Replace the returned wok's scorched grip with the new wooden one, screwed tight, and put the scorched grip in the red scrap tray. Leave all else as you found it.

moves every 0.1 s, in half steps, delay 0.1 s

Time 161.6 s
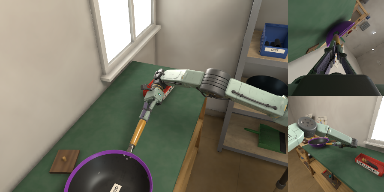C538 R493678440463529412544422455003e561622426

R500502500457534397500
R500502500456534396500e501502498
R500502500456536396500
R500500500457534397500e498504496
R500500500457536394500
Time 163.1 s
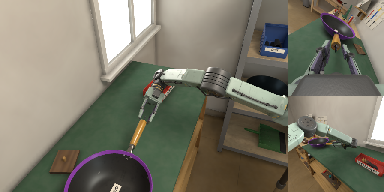C538 R493678440463530412422438512036e561623425

R500500500544464604500
R500500500546464605500
R500500500546464605500
R500500500543466603500
R500502500543464603500
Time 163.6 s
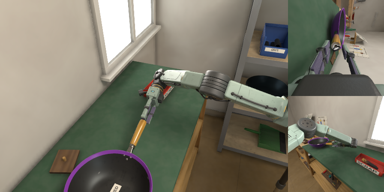C538 R493678440463530412505406466036e560625423

R500502500546464605500e498502499
R500500500546466603500
R500498500544466604464e502496501
R500500500543464603500
R500500500542466600500e500498503
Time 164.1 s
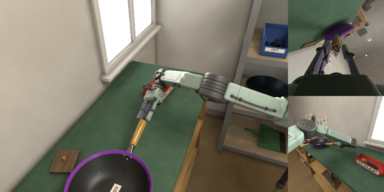C538 R493678440462530412583469454036e560626423

R500500500536472581500
R500498500526480557500
R500500500507494515500
R500500500488510472500
R500500500470524431500
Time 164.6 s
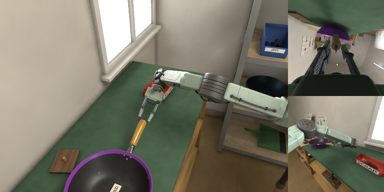C538 R493678440463530412593519467025e560626423

R500500500459532408500
R500500500456534399500
R500502500456534396500
R500500500456536396500
R500500500456536396500
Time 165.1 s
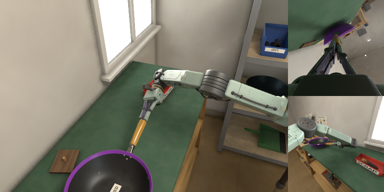C538 R493678440463529412561436453003e561623425

R500500500457536394500
R499502502457534397500
R499502502456536396500
R500502500456536396500e498504496
R500500500457536394500
